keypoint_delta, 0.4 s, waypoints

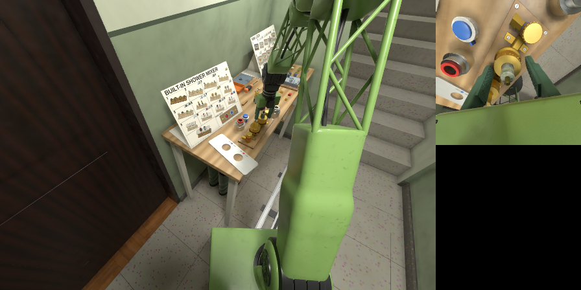R 243 575 696, 0 100 -1, 97 0 23, 64. Camera 641, 0 76 66, 100 0 0

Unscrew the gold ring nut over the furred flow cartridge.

R499514500499500504501500497
